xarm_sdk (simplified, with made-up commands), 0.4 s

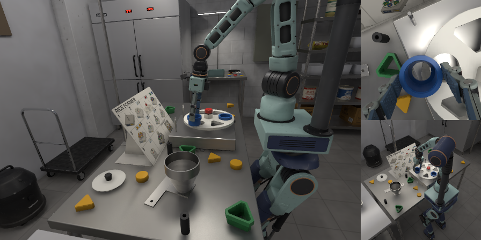R 387 2 180, 14 -1 -99, -12 -99 -1, 71. Base. Camera 257 839 502, 22 -90 -38, -98 -21 -6
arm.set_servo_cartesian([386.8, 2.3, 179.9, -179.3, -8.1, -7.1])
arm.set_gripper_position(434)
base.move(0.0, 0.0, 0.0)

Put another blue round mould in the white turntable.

arm.set_servo_cartesian([370.0, -37.4, 180.1, -179.8, -8.0, -7.2])
arm.set_gripper_position(374)
base.move(-0.1, -0.2, 0.0)
